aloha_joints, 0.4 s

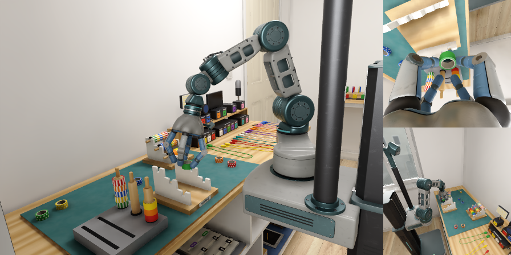R joints 67 -112 11 114 -13 37 -66, 377 180 958, 9 33 -94, -50 83 24, 40, tips 0 -34 157, 38 0 157, 0 25 154, -26 0 154. Torso joints 578. Base. Camera -181 799 1294, 61 -75 -26, -78 -62 -7
[1.177, -1.951, 0.195, 1.994, -0.219, 0.643, -1.149, 0.25, 0.000, -0.034, 0.157, 0.038, 0.000, 0.157, 0.000, 0.025, 0.154, -0.026, 0.000, 0.154, 0.578, 0.000, 0.000, 0.000]

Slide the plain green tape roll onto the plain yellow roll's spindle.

[0.972, -1.980, 0.290, 1.736, -0.111, 0.771, -0.928, 0.16, 0.000, -0.028, 0.155, 0.026, 0.000, 0.154, 0.000, 0.025, 0.154, -0.025, 0.000, 0.153, 0.578, 0.000, 0.000, 0.000]
